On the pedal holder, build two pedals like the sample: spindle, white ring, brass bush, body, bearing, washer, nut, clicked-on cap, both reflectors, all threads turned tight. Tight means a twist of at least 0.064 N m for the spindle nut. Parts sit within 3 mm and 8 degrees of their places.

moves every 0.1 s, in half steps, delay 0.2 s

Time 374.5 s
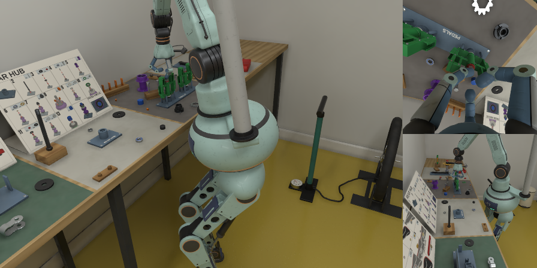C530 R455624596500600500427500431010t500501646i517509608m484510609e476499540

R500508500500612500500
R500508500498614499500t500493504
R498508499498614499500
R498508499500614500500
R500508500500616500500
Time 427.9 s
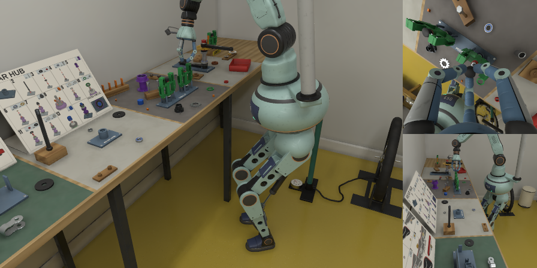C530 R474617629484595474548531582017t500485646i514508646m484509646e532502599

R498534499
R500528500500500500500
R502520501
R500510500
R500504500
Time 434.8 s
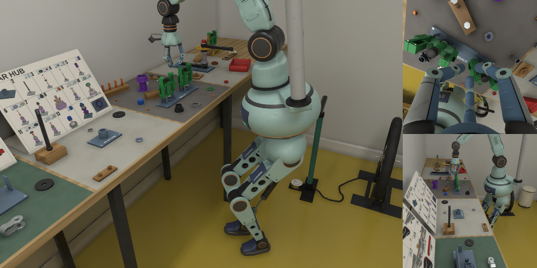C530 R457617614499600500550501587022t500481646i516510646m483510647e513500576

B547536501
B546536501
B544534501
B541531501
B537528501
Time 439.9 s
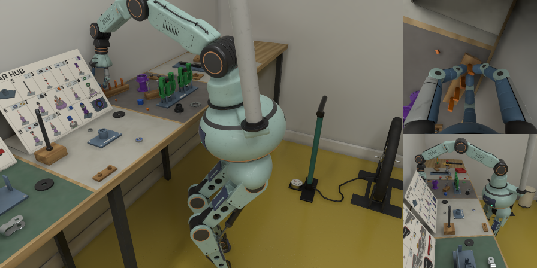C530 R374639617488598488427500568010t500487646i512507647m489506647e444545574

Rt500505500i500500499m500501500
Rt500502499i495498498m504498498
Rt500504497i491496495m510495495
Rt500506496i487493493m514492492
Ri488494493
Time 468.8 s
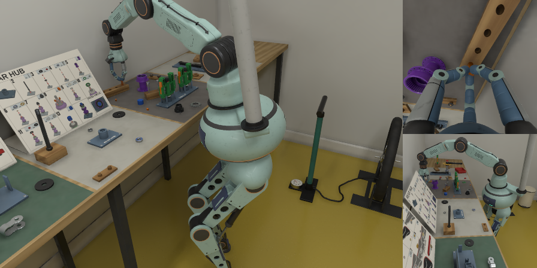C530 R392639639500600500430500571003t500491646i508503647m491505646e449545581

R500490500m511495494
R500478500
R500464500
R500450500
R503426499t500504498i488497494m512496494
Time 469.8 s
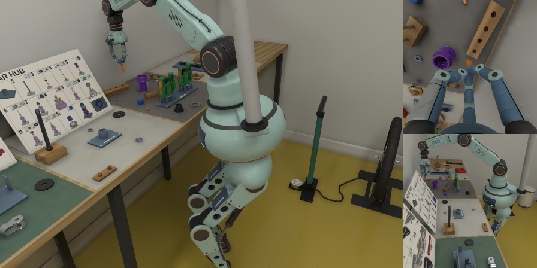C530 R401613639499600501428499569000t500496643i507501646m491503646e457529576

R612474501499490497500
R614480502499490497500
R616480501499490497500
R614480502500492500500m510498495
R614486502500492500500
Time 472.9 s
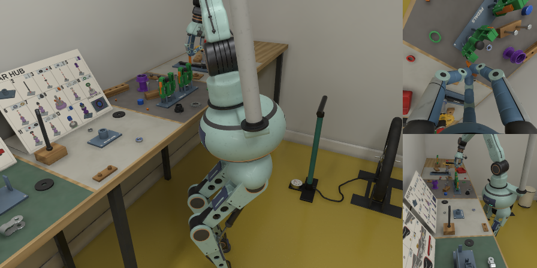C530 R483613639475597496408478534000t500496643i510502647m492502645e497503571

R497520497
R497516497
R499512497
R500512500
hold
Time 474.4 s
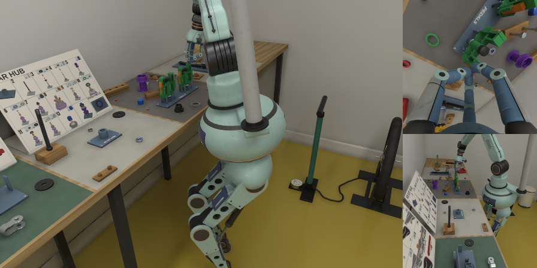C530 R482620638476597495408479534006t500492643i513503647m489504645e497505574

Rt500495502i500503500m498503501
R500488500t500496502
R500464500t500498501
R502438490501500498500t500488501i510506501m490506501
R507420470502500492500t500482500i515509500m485509500
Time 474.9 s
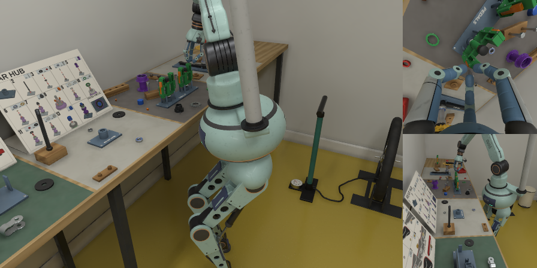C530 R482616638476597495408479534015t500485646i514507646m486507646e497504572

R514418445503500484500t500485500
R521432422505500476500m492505500
R523446413506498472500
R520460423505498474500
R516474446502500481500
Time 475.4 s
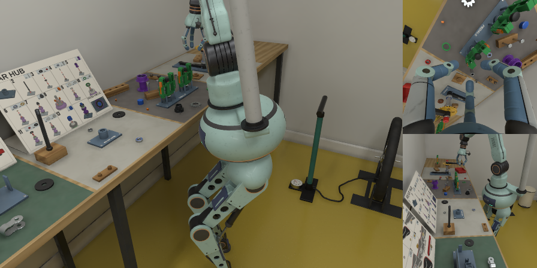C530 R487597622491600499406492533049t500467647i528516646m472516646e497494547

R507490475
hold
hold
R500500500500500500500
hold
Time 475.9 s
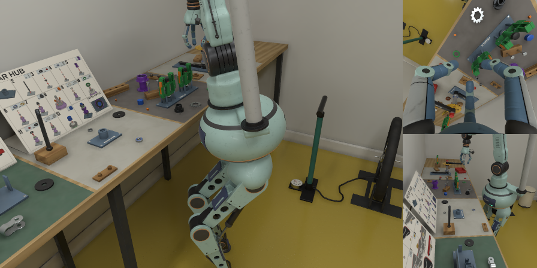C530 R489594615500600500406500533049t500467647i529516646m472516647e498492538

hold
hold
hold
hold
hold
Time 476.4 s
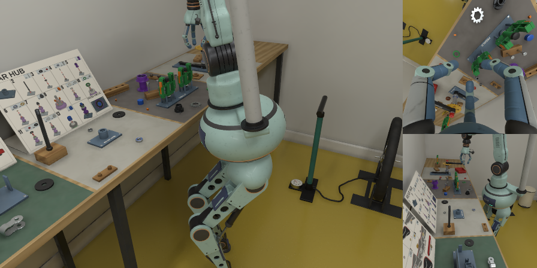C530 R489594615500600500406500533049t500467647i529516646m472516647e498492538

hold
hold
hold
hold
hold
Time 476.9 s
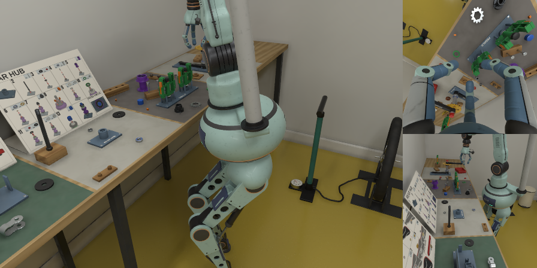C530 R489594615500600500406500533049t500467647i529516646m472516647e498492538

done
